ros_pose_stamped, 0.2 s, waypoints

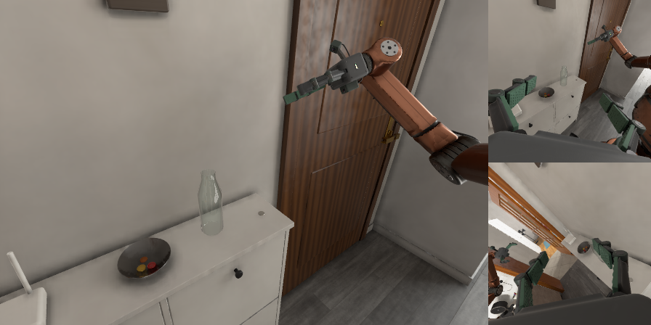R 390 -583 447, 84 43 -33, 28 -87 -41, 104. L 589 70 438, -2 -96 -26, -98 7 -17, 138. Camera 413 71 574, 15 -88 -46, -98 -17 0
right_pose: {position: {x: 0.3903, y: -0.5828, z: 0.4468}, orientation: {x: -0.815, y: -0.009, z: -0.519, w: 0.258}}
right_gripper: {position: 0.1040}
left_pose: {position: {x: 0.5892, y: 0.0705, z: 0.4380}, orientation: {x: 0.503, y: -0.615, z: 0.462, w: 0.394}}
left_gripper: {position: 0.1380}

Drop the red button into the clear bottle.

right_pose: {position: {x: 0.4323, y: -0.5511, z: 0.4214}, orientation: {x: -0.814, y: -0.009, z: -0.520, w: 0.257}}
right_gripper: {position: 0.0641}
left_pose: {position: {x: 0.5896, y: 0.0705, z: 0.4379}, orientation: {x: 0.503, y: -0.615, z: 0.462, w: 0.394}}
